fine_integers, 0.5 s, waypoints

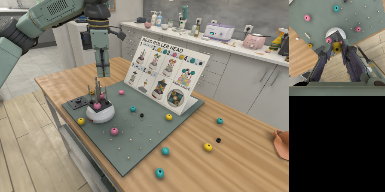R 630 -106 234, 0 0 -100, -67 -74 0, 26. Base. Camera 300 -506 470, 69 44 -57, 57 -82 6
62951,-10595,23364,-29302,11243,62,2609,0,0,0

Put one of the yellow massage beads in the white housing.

62878,-10560,17146,-29313,11242,70,1838,-1,-1,0
